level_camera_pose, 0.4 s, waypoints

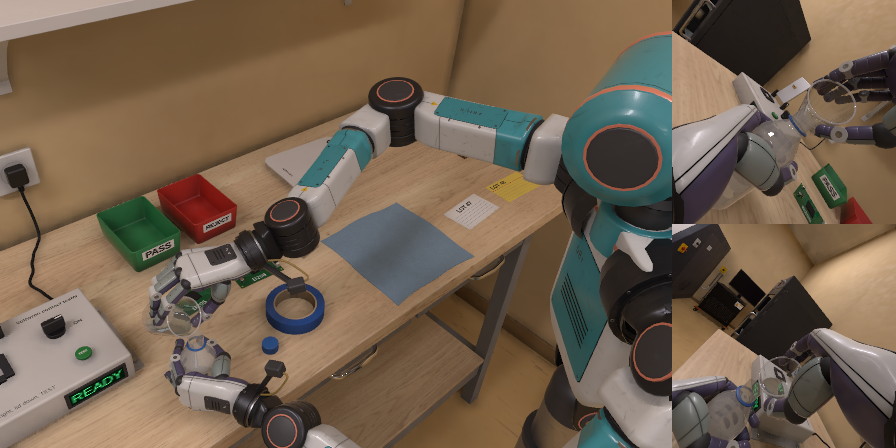R -200 693 619, -52 83 -23, -71 -56 -42, 51, tips 14 12 123, 21 78 123, 4 78 123, -13 74 120, -27 74 107. L -192 780 639, -40 2 92, 92 0 40, 11, tips 15 -29 119, 21 -62 121, 4 -49 119, -12 -55 118, -28 -89 104. Camera 866, 4 63 78, 100 -6 0
R450673405448583477429444458051t500500500i500500500m500500500r500500500l500500500 L452695410460502592592500540011t500500500i500500500m500500500r500500500l500500500

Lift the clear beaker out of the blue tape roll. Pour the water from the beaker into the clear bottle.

R450673404446581479431443456036t501531491i499482497m501488497r500495499 L452695410460502592592500540000t502482495i500507498m500502498r500501500l500501500
